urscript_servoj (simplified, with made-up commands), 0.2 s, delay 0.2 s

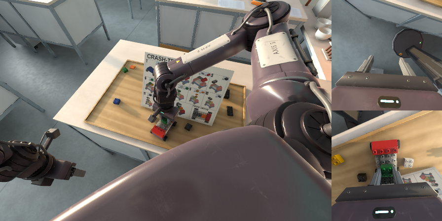R joints 96 46 -122 119 -63 -9 41, 372 -186 85, 0 0 -100, 88 47 0, 31. L joints 117 59 -128 136 -70 -1 -57, 328 225 169, 0 0 -100, -63 -78 0, 74. Torso joints 883. Base. Head -30 59. Camera 111 -33 679, 44 -26 -86, -51 -86 0
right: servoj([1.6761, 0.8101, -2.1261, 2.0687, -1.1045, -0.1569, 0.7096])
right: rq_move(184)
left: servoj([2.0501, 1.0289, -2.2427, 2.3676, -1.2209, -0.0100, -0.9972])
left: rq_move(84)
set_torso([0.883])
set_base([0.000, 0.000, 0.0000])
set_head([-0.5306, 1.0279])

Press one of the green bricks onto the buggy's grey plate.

right: servoj([1.6582, 0.8034, -2.1343, 2.0502, -1.0867, -0.1662, 0.6976])
right: rq_move(212)
left: servoj([2.0510, 1.0249, -2.2403, 2.3618, -1.2218, -0.0034, -0.9987])
set_torso([0.882])
set_base([0.000, 0.000, -0.0001])
